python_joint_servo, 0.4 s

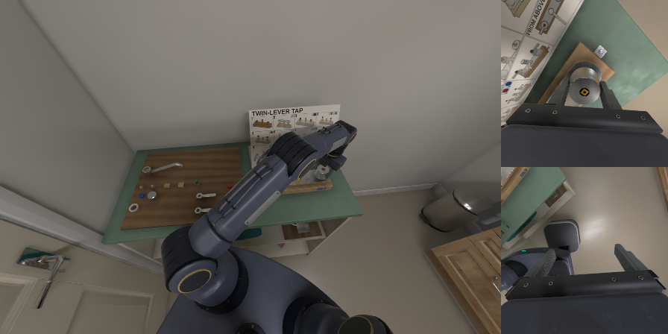R joints 28 -6 23 82 -18 101 -9, 331 -351 1286, 0 0 -100, 0 -100 0, 110. L joints -33 75 -24 43 5 72 -2, 610 -54 948, 0 0 -100, -42 -91 0, 54. Torso joints 577. Base. Head 25 52. Camera 41 31 1584, 56 27 -78, 43 -90 0
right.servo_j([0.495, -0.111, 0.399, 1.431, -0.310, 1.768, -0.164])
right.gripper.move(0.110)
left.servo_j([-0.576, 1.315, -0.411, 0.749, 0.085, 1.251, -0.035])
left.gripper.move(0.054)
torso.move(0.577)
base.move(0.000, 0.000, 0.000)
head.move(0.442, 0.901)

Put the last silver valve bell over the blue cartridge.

left.servo_j([-0.571, 1.328, -0.409, 0.755, 0.085, 1.231, -0.035])
left.gripper.move(0.044)
